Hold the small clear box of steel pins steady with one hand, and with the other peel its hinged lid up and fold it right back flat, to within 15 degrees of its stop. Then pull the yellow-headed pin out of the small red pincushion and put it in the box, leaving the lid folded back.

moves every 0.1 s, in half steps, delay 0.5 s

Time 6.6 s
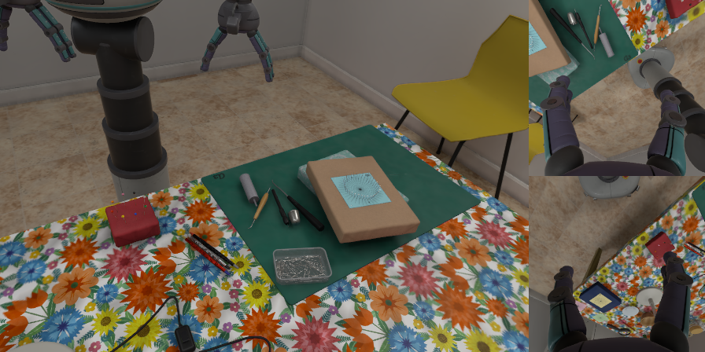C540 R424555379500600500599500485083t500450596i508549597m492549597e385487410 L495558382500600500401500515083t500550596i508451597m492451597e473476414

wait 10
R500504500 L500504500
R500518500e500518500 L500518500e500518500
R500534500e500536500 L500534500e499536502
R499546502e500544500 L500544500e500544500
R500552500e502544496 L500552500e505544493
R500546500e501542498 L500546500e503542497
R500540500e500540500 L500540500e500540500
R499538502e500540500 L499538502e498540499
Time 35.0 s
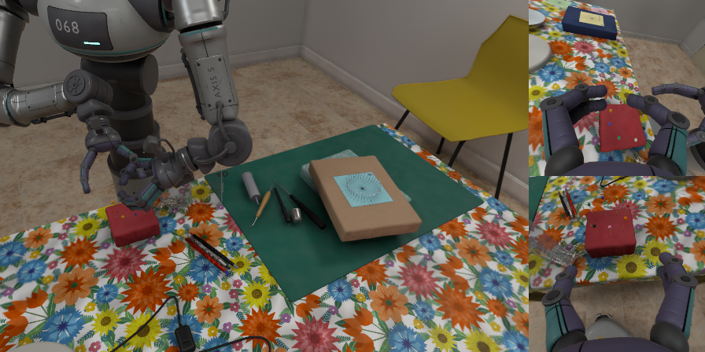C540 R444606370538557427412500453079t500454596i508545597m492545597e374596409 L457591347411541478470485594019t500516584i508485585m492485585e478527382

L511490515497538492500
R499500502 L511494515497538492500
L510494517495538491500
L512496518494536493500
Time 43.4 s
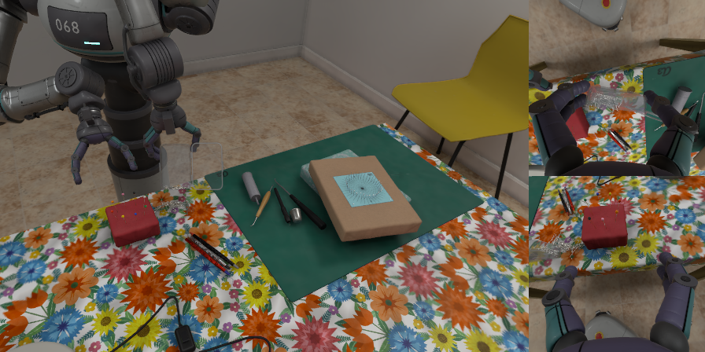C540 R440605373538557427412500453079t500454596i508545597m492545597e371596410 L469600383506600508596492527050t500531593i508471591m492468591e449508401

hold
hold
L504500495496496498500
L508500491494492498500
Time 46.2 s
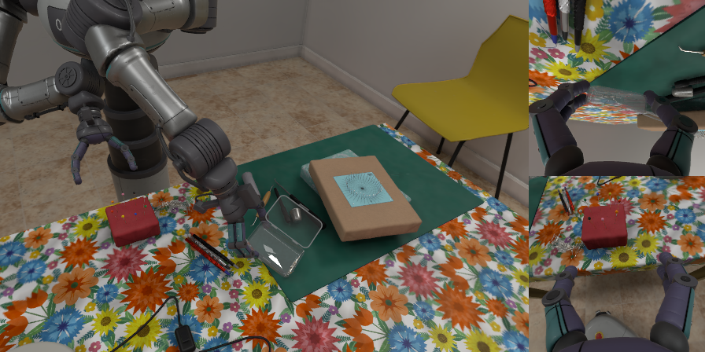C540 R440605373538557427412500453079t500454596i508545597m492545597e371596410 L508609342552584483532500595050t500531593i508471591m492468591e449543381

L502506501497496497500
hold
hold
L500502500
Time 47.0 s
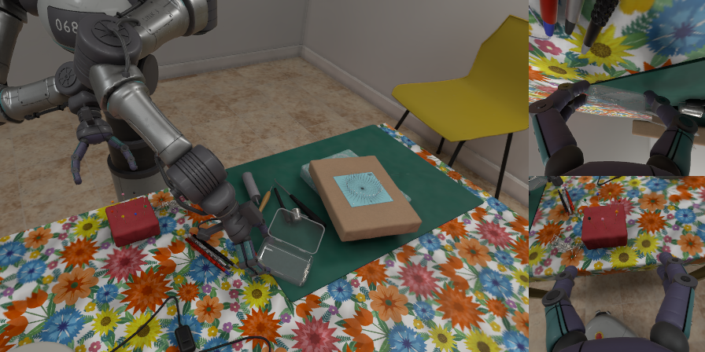C540 R440605373538557427412500453079t500454596i508545597m492545597e371596410 L511614339561578484517507598050t500531593i508471591m492468591e449556380

Lt500501502i500499502m500499502
Lt500501503i500499502m500499502
Lt500503503i500498504m500498504
Lt500504503
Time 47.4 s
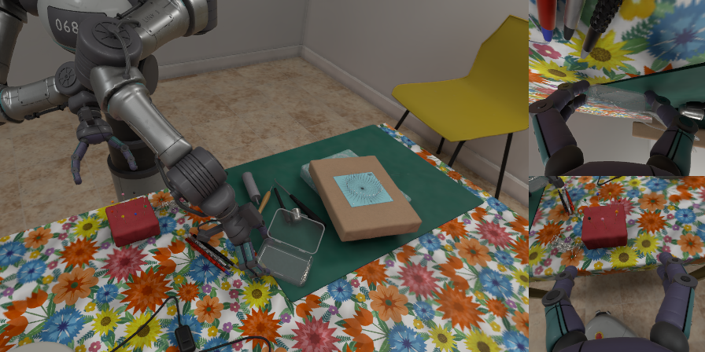C540 R440605373538557427412500453079t500454596i508545597m492545597e371596410 L511615339561578484518507598051t500532593i508470591m492468591e449556380

hold
Lt500505501
hold
L499504502499498502500t500505500
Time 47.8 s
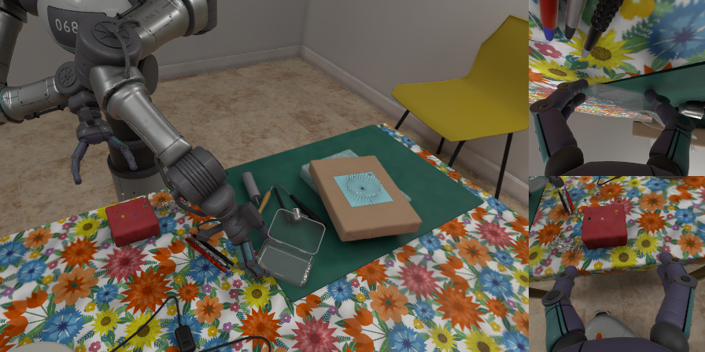C540 R440605373538557427412500453079t500454596i508545597m492545597e371596410 L510615339561578484518506598054t500532595i508468593m492465593e449556380

L499502502t500505500
Lt500505499
L499502502
Lt500504499
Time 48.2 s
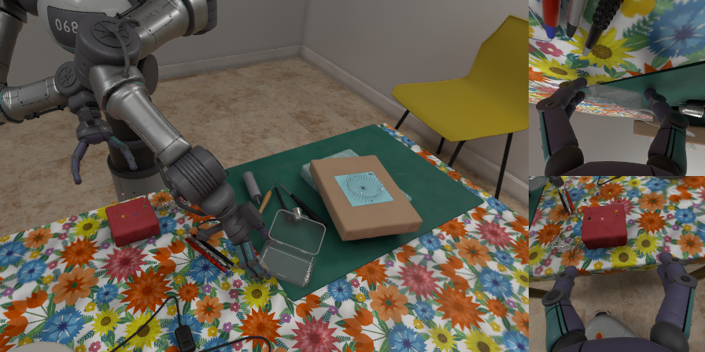C540 R440605373538557427412500453079t500454596i508545597m492545597e371596410 L510614339561578484518506598057t500533597i508467596m492464596e449556380

hold
L500500500t500502499
hold
hold
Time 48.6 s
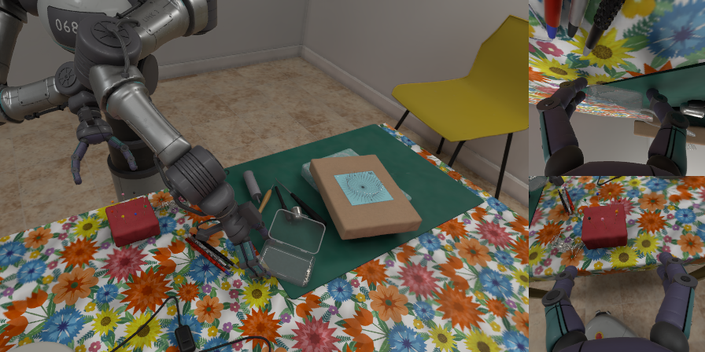C540 R440605373538557427412500453079t500454596i508545597m492545597e371596410 L510614339561578485517506598059t500536597i508467596m492464596e449556380

Lt500501500
hold
hold
hold
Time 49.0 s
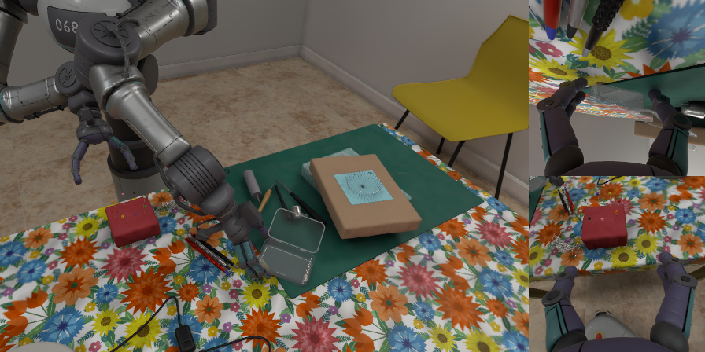C540 R440605373538557427412500453079t500454596i508545597m492545597e371596410 L510614339560578485517506598061t500538596i508467596m492464596e448556380

Lt500500501
Lt500499501
hold
hold
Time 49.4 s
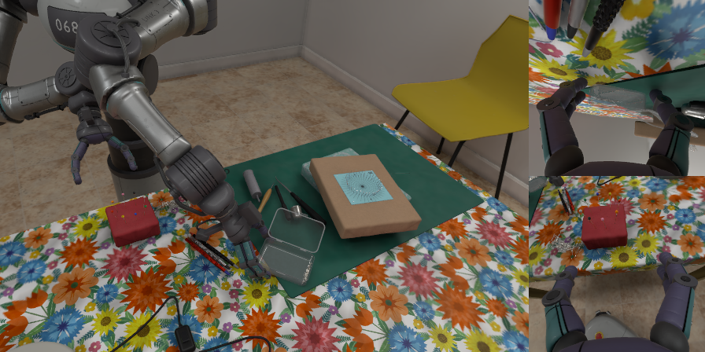C540 R440605373538557427412500453079t500454596i508545597m492545597e371596410 L510614339560578485517506598062t500539596i508467596m492464596e448556380

L497498501
L495498502t500499500
L492496503t500498500
L490496504
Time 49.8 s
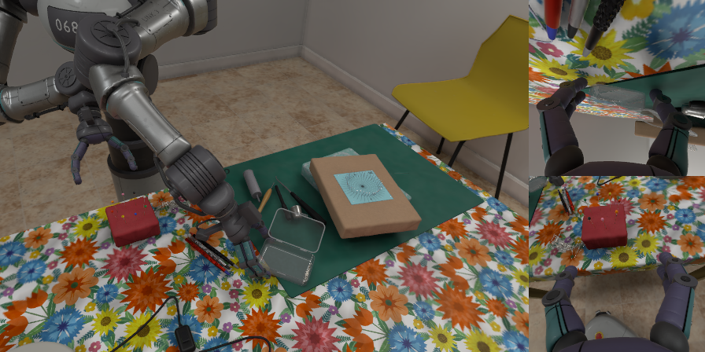C540 R440605373538557427412500453079t500454596i508545597m492545597e371596410 L510614339560578485517506598062t500539597i508467596m492464596e448556380

L486498507t500498500e490490504
L484498506i500499500e486488507
L482498507t500501500i500496502m500497502e490486504
Re503504503 L482498507t500504499i500494501m500496501e490482504
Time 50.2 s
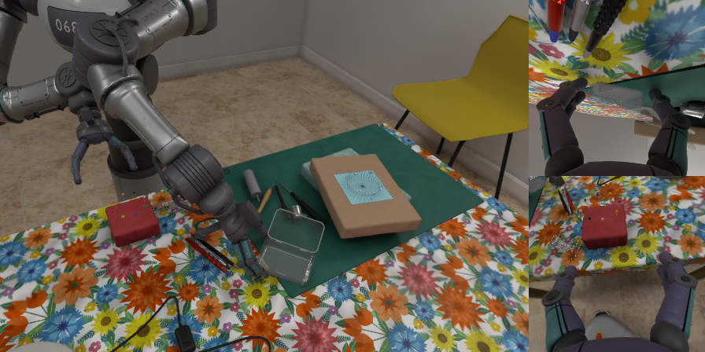C540 R440605373538557427412500453079t500454596i508545597m492545597e371596410 L509614339560578485517506598061t500538597i508467596m492464596e448556381

L487498505i500494501m500496501e494486504
Lt500504499i500496500
Lt500503500m500498500
Li500498500
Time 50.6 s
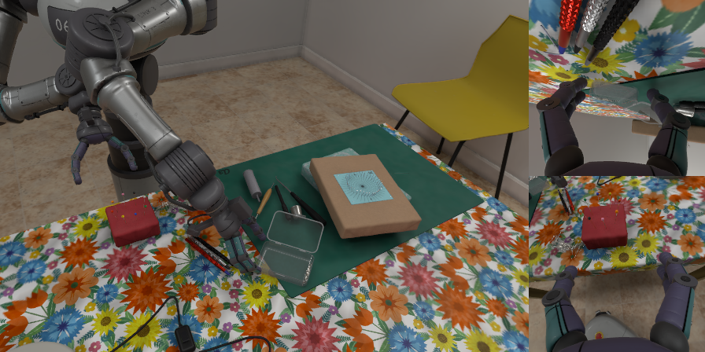C540 R440605373538557427412500453079t500454596i508545597m492545597e371596410 L506614341560578485517506598060t500536597i508466596m492463596e445553382

L500500500500502500500t500499498i500500498m500501498
L497496501503508503500t500495494i500504494m500505494
L494492504507514505500t500492490i500508491m500508491
L491488507511522509500t500490490i500510490m500510490
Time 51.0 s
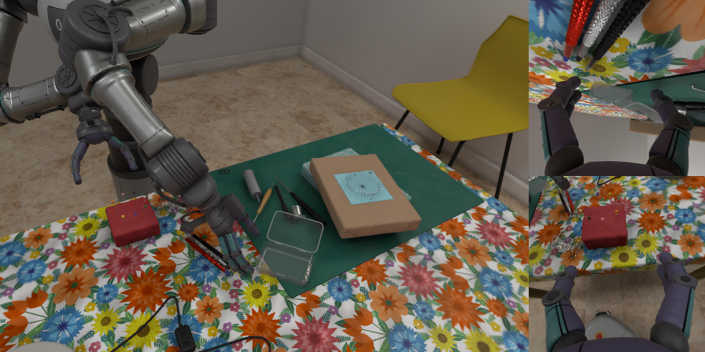C540 R440605373538557427412500453079t500454596i508545597m492545597e371597410 L504613341560578485517507598069t500540596i508460597m492459597e444552382

L487486510514528513500t500490492i500510492m500510492
L483486515514530513500t500490496i500510495m500510495
L479486519514532513500t500492499i500511498m500510498
L472486525514532513500t500491499i500510499
L467488532516532513500t500493500i500505500m500505500
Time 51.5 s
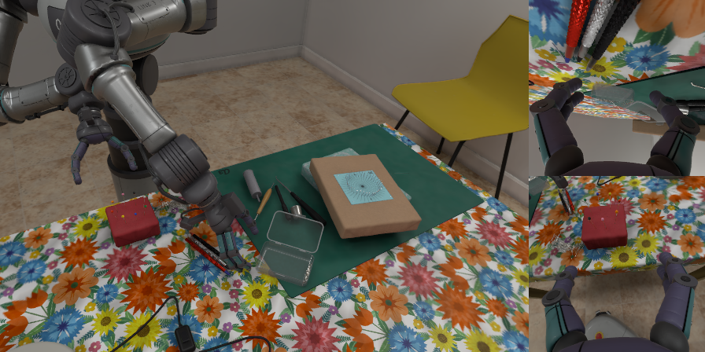C540 R440605373538557427412500453079t500454596i508545597m492545597e371597410 L503613342558580483522505597060t500536591i508464593m492465593e445549382

L463492536516532513500t500498500i500500499m500501500
L460496537514532513500t500497498i500503498m500504498
L458500539513532514500t500504500i500502500m500501500
L459504541515530515500t500501500m500502500
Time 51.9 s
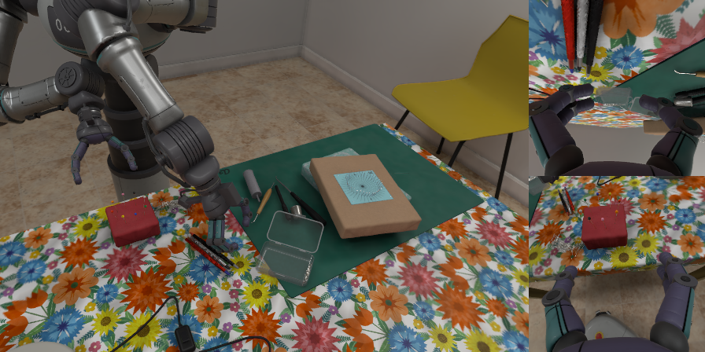C540 R440605373538557427412500453079t500454596i508545597m492545597e371597410 L500610345546587480543498590037t500524584i508476585m492476585e449537382

L461506540516530513500t500499500i500502500m500502500
L466510535516532513500t500488495i500508496m500509496
L470512531514532513500t500498500i500501500m500501500
L474512526514532513500i500498501m500499501
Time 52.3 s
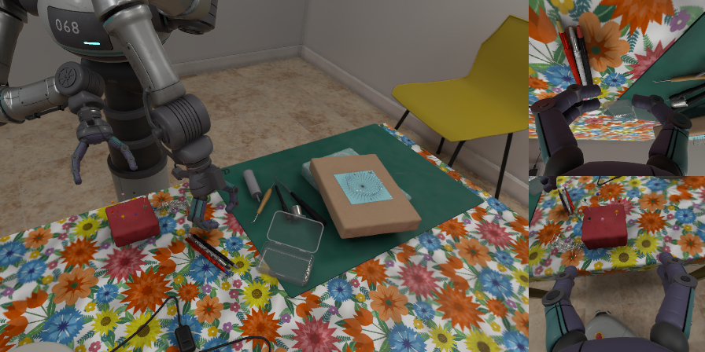C540 R440605373538557427412500453079t500454596i508545597m492545597e371597410 L491608352533593481564493576026t500519584i508481584m492481585e454525385

L478510521516530513500
L484510517516530513500
L489510511514532513500e512508492
L493508506514530513500e505510493
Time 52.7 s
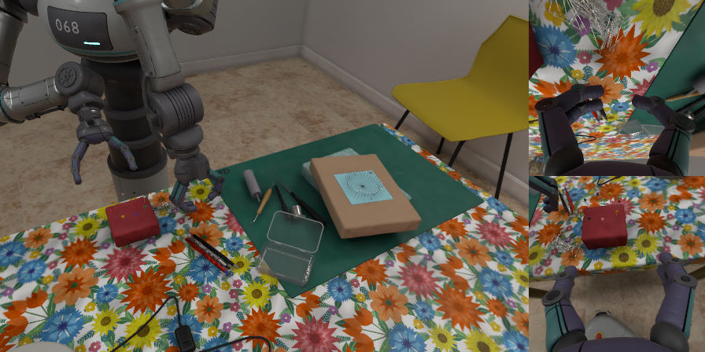C540 R440605373538557427412500453079t500454596i508545597m492545597e371597410 L482610361518597486581493558021t500517583i508485584m492484584e459519387

L497504503509518508500
hold
hold
hold
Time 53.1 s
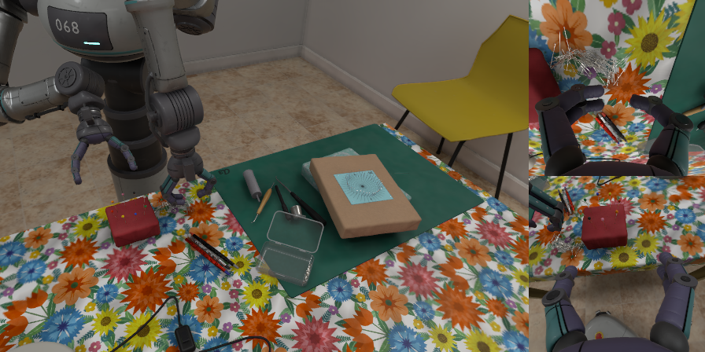C540 R440605373538557427412500453079t500454596i508545597m492545597e371597410 L477612365506600494593496537022t500517583i508484584m492484585e465518387

L498510499500496500500
L499518497500494500500
L501520498
L500516500
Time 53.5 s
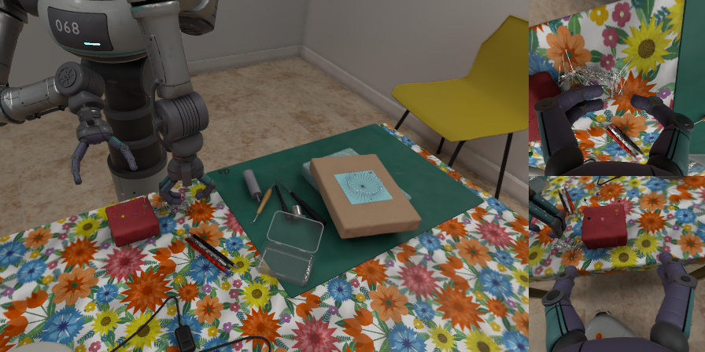C540 R440605373538557427412500453079t500454596i508545597m492545597e371597410 L476614366500600500597500523023t500518584i508483585m492484585e465520386

L500512500
L500508500
hold
hold
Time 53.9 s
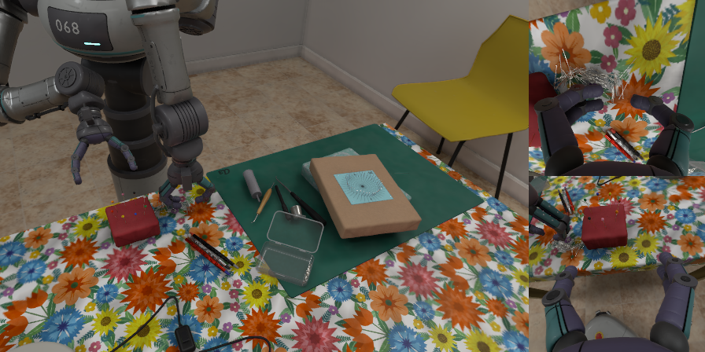C540 R440605373538557427412500453079t500454596i508545597m492545597e371597410 L476616366500600500597500525023t500518584i508483585m492484585e466521385

Lt500498501i500500502m500501501
Lt500494500i500504501m500504500
hold
Li500504501m500505500
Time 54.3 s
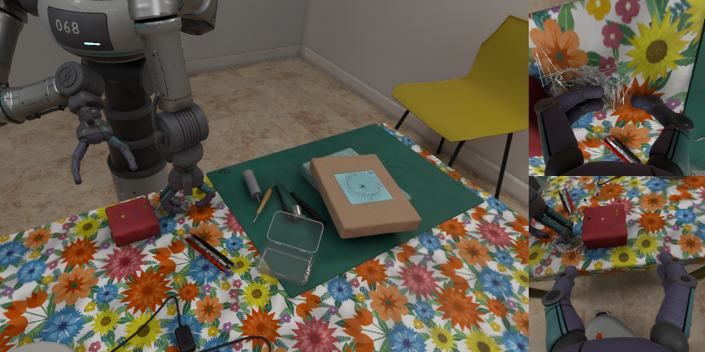C540 R440605373538557427412500453079t500454596i508545597m492545597e371597410 L476618366500600500597500525023t500518584i508484583m492484584e466524383

Lt500497500i500504501m500505500
hold
Lt500498500i500503501m500505500
Lt500497500i500503502m500505500
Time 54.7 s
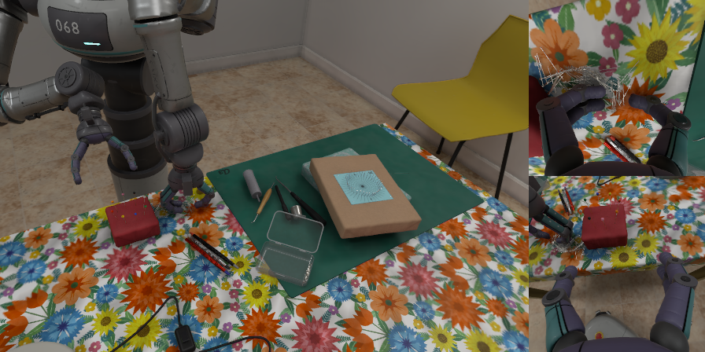C540 R440605373538557427412500453079t500454596i508545597m492545597e371597410 L476618366500600500597500525017t500515584i508486583m492486584e467524383

Lt500497500i500503502
Lt500496500i500503502m500505500
Lt500496500i500503501m500505500
Lt500496500i500503501
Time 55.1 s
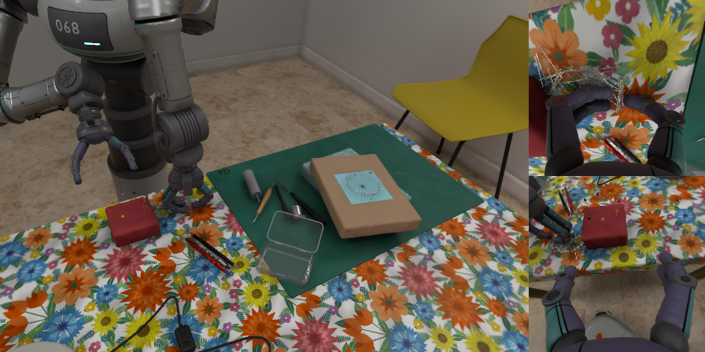C540 R440605373538557427412500453079t500454596i508545597m492545597e371597410 L476618366500600500597500525008t500511584i508491583m492491584e467524383

Lt500501500i500499501m500500499
Lt500498498i500501500m500502499
Lt500497498i500501500m500503498
hold
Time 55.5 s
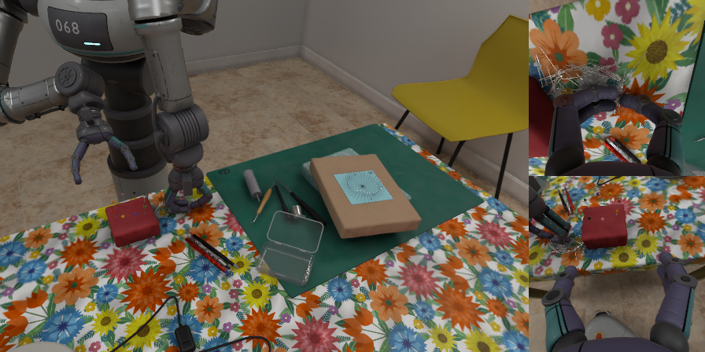C540 R440605373538557427412500453079t500454596i508545597m492545597e371597410 L476618366500600500597500525000t500507584i508496583m492496585e467524383

Lm500502499
Lm500502499
Li500501500
hold
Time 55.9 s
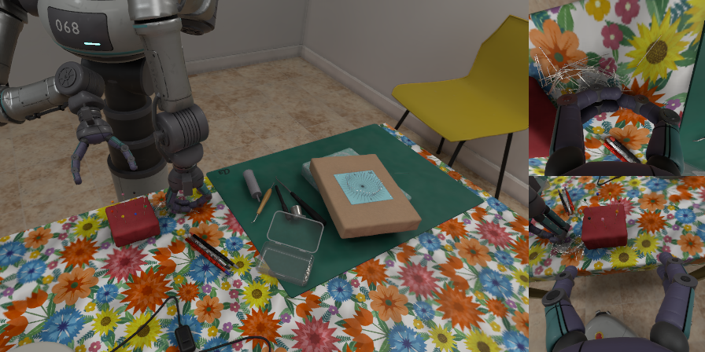C540 R440605373538557427412500453079t500454596i508545597m492545597e371597410 L476618366500600500597500525000t500506583i508498583m492498584e466524383

hold
hold
Lt500498499
hold
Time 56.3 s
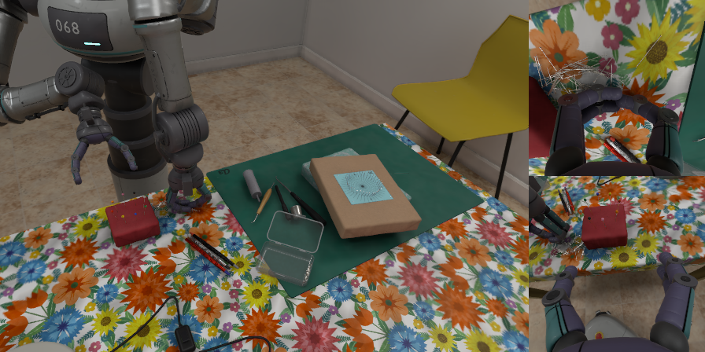C540 R440605373538557427412500453079t500454596i508545597m492545597e371597410 L476618366500600500597500525000t500505583i508499583m492499584e466524383

Lm500502499
hold
hold
hold
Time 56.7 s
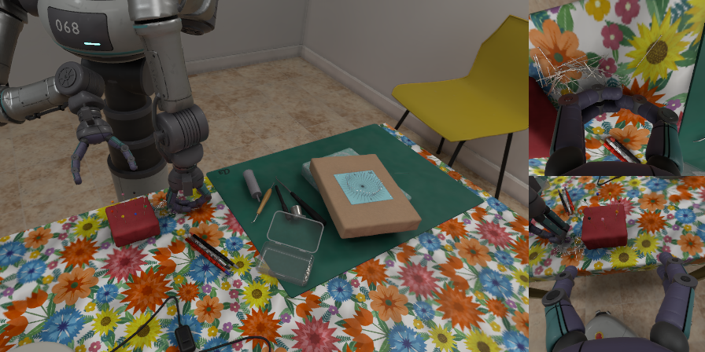C540 R440605373538557427412500453079t500454596i508545597m492545597e371597410 L476619366500600500597500525000t500504583i508499583m492499584e467524383

hold
hold
hold
hold
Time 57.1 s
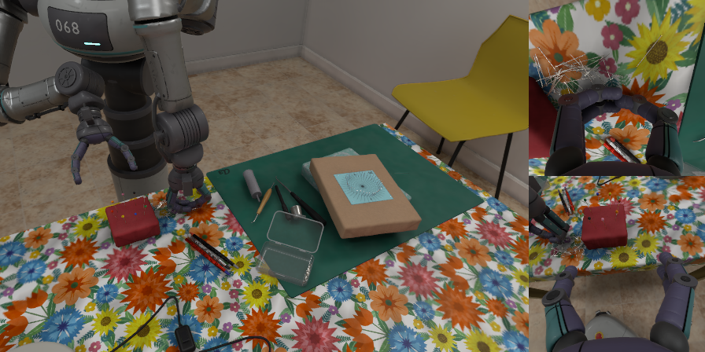C540 R440605373538557427412500453079t500454596i508545597m492545597e371597410 L476619366500600500597500525000t500504583i508499583m492499583e467524383

hold
hold
hold
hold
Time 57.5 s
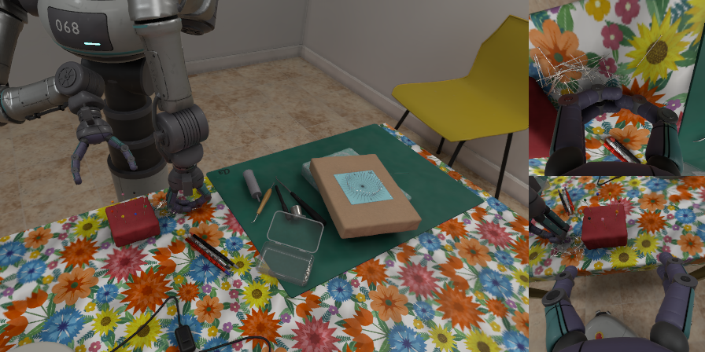C540 R440605373538557427412500453079t500454596i508545597m492545597e371597410 L476619366500600500597500525000t500504583i508499583m492500583e467524383

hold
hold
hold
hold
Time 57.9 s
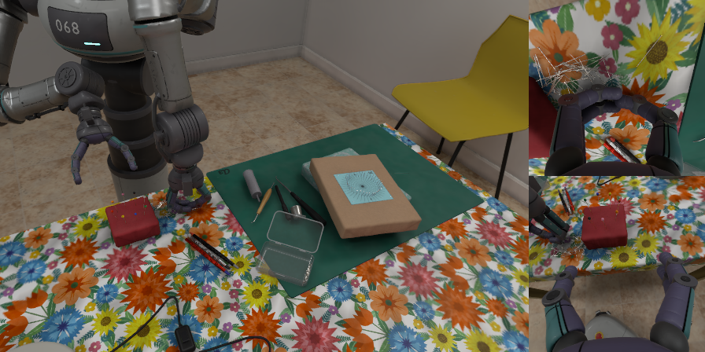C540 R440605373538557427412500453079t500454596i508545597m492545597e371597410 L476619366500600500597500525000t500504583i508499583m492500583e467524383

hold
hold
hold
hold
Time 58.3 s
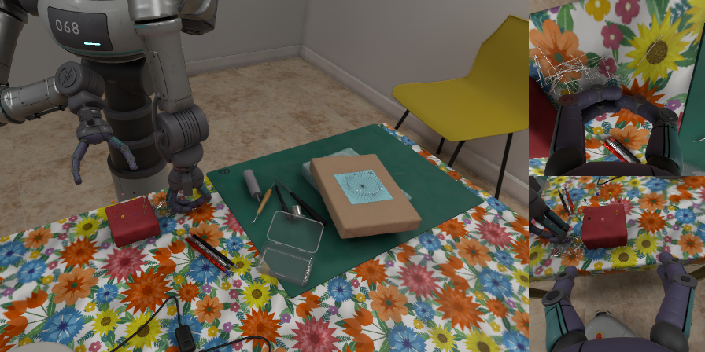C540 R440605373538557427412500453079t500454596i508545597m492545597e371597410 L476619366500600500597500525000t500504583i508499583m492500583e467524383

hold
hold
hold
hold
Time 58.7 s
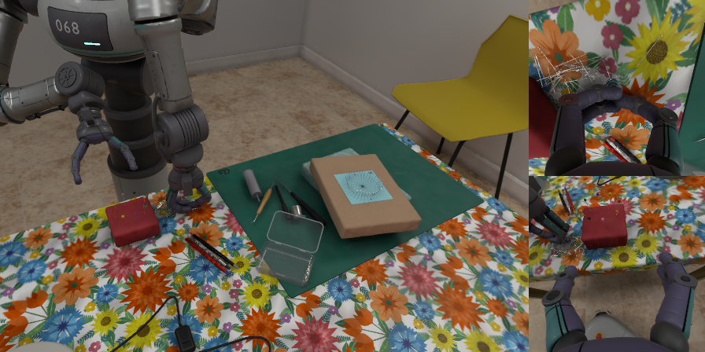C540 R440605373538557427412500453079t500454596i508545597m492545597e371597410 L476619366500600500597500525000t500504583i508499583m492500583e467524383

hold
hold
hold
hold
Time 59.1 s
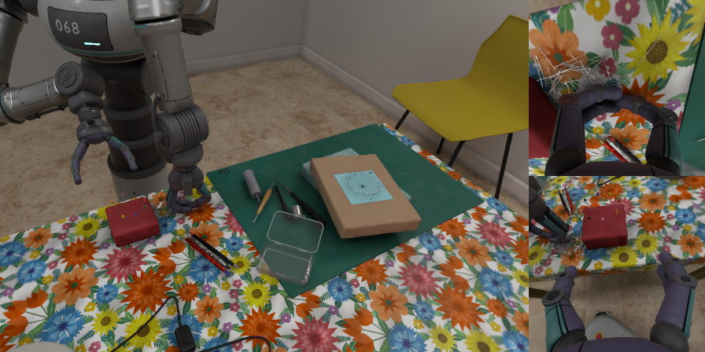C540 R440605373538557427412500453079t500454596i508545597m492545597e371597410 L476619366500600500597500525000t500504583i508499583m492500583e467524383

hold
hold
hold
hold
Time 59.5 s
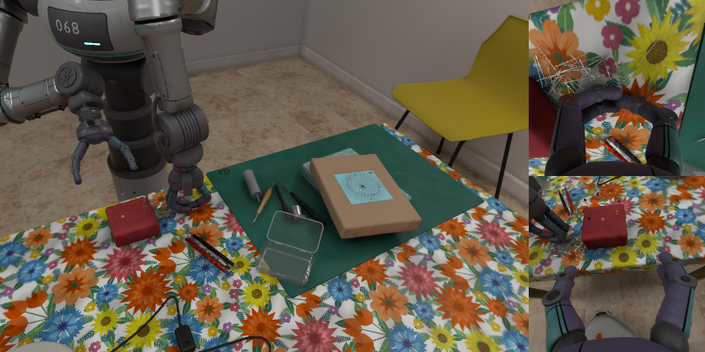C540 R440605373538557427412500453079t500454596i508545597m492545597e371597410 L476619366500600500597500525000t500504583i508499583m492500583e467524383

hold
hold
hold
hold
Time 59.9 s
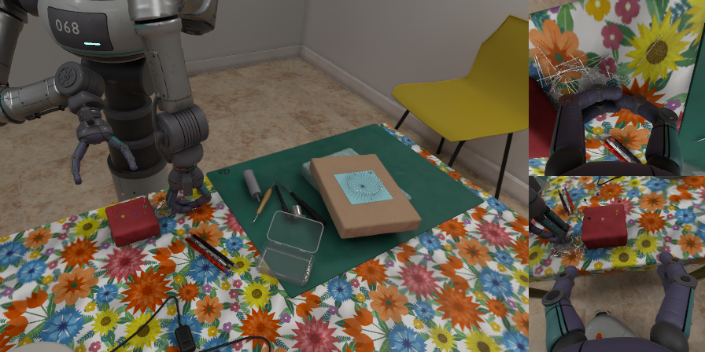C540 R440605373538557427412500453079t500454596i508545597m492545597e371597410 L476619366500600500597500525000t500504583i508499583m492500583e467524383

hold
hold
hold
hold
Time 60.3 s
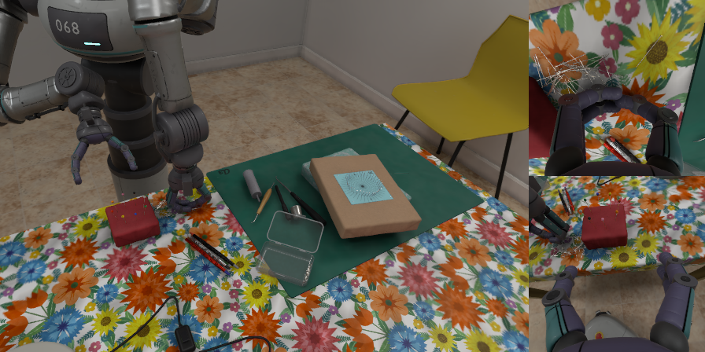C540 R440605373538557427412500453079t500454596i508545597m492545597e371597410 L476619366500600500597500525000t500504583i508499583m492500583e467524383

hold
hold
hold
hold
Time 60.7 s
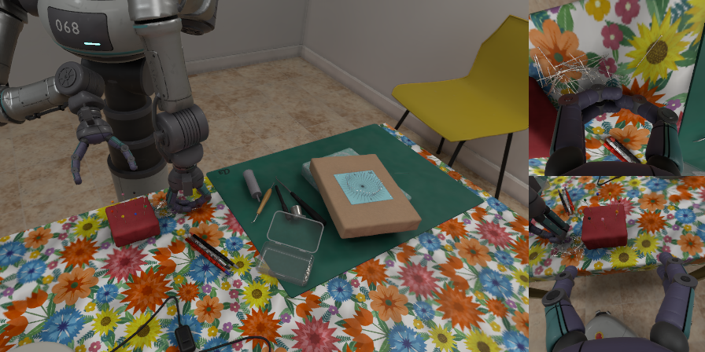C540 R440605373538557427412500453079t500454596i508545597m492545597e371597410 L476619366500600500597500525000t500504583i508499583m492500583e467524383

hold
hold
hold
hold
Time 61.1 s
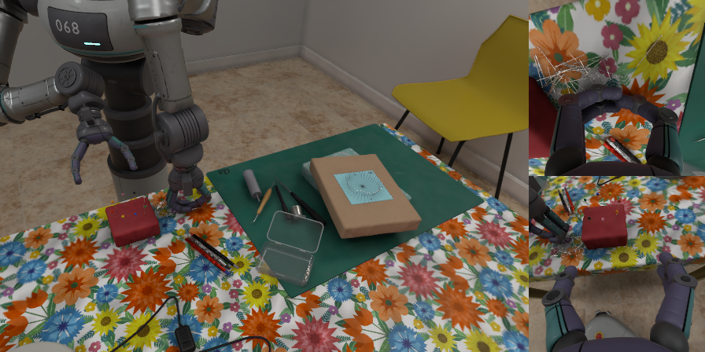C540 R440605373538557427412500453079t500454596i508545597m492545597e371597410 L476619366500600500597500525000t500504583i508499583m492500583e467524383

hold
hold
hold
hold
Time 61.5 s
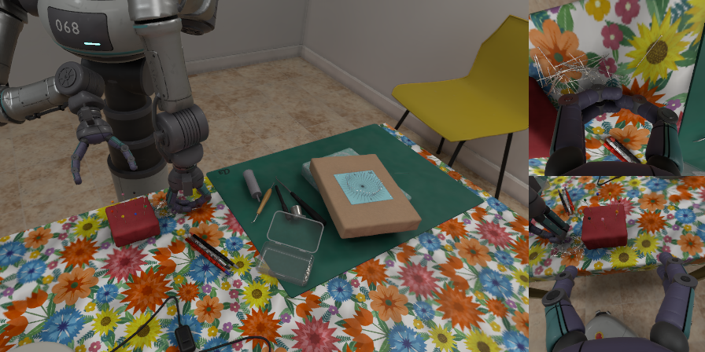C540 R440605373538557427412500453079t500454596i508545597m492545597e371597410 L476619366500600500597500525000t500504583i508499583m492500583e467524383

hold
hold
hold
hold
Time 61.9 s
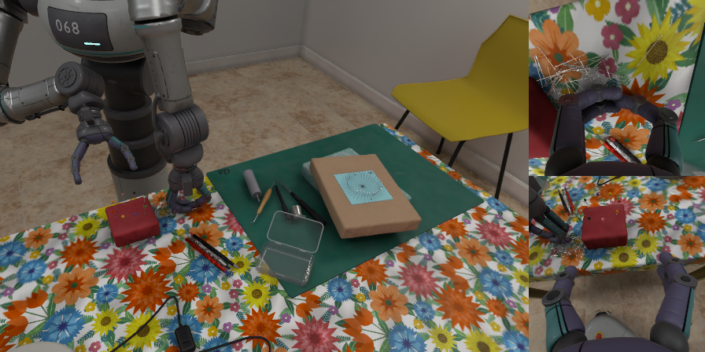C540 R440605373538557427412500453079t500454596i508545597m492545597e371597410 L476619366500600500597500525000t500504583i508499583m492500583e467524383

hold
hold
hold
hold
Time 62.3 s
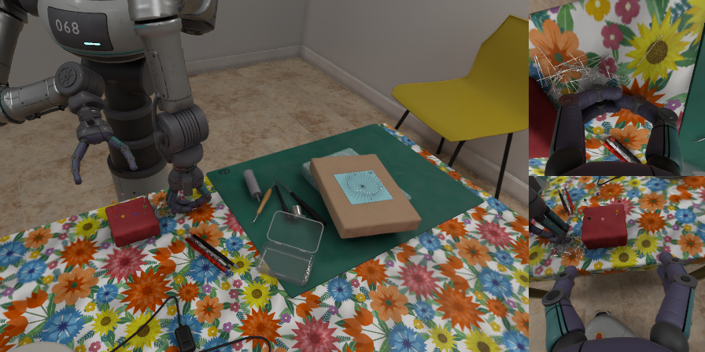C540 R440605373538557427412500453079t500454596i508545597m492545597e371597410 L476619366500600500597500525000t500504583i508499583m492500583e467524383

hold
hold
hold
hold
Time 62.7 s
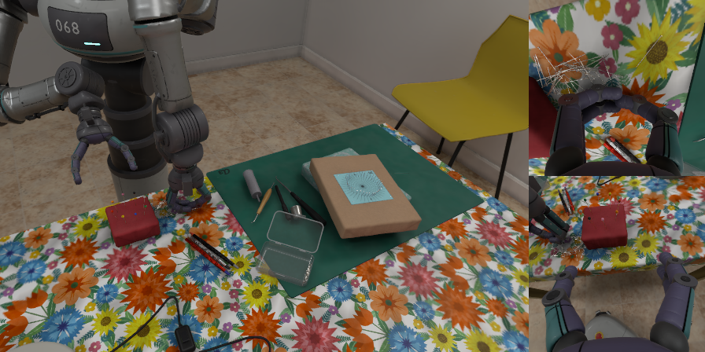C540 R440605373538557427412500453079t500454596i508545597m492545597e371597410 L476619366500600500597500525000t500504583i508499583m492500583e467524383

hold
L500494500
L500488500
L499484502
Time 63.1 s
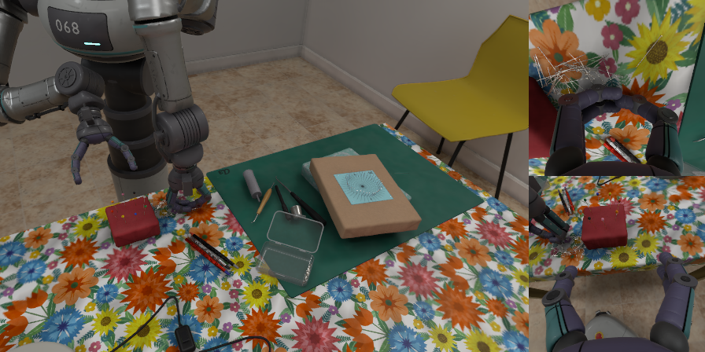C540 R440605373538557427412500453079t500454596i508545597m492545597e371597410 L476619366500600500597500525000t500504583i508499583m492500583e467524383

L500482500
L500480500
L500482500
L500490500
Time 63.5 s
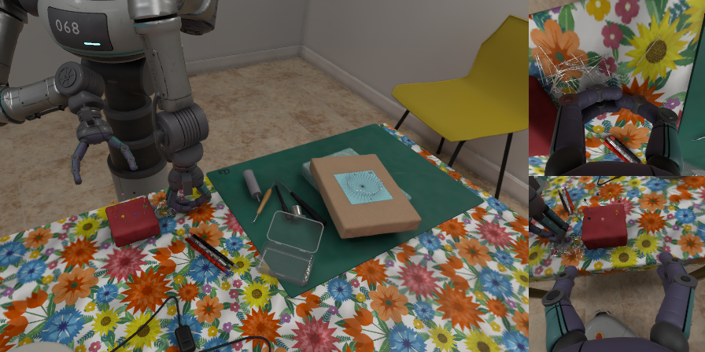C540 R440605373538557427412500453079t500454596i508545597m492545597e371597410 L476618366500600500597500525000t500504583i508499583m492500583e466523383

hold
hold
hold
hold
